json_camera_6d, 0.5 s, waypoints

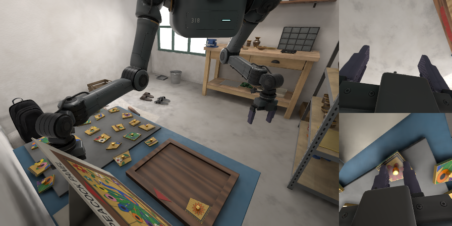R -326 216 561, 0 87 50, -88 24 -42, 29. L 468 38 832, 0 87 49, -99 6 -11, 94. Base. Camera 496, 0 -87 -49
{"right": {"position": [-0.326, 0.216, 0.561], "rotation": [0.483, 0.433, -0.761, -0.876, 0.243, -0.417], "gripper": 0.029}, "left": {"position": [0.468, 0.038, 0.832], "rotation": [0.123, 0.490, -0.863, -0.992, 0.061, -0.107], "gripper": 0.094}, "base": [0.000, 0.000, 0.000]}

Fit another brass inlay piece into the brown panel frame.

{"right": {"position": [-0.326, 0.213, 0.559], "rotation": [0.483, 0.433, -0.761, -0.876, 0.243, -0.418], "gripper": 0.000}, "left": {"position": [0.468, 0.038, 0.832], "rotation": [0.123, 0.490, -0.863, -0.992, 0.061, -0.107], "gripper": 0.094}, "base": [0.000, 0.000, 0.000]}
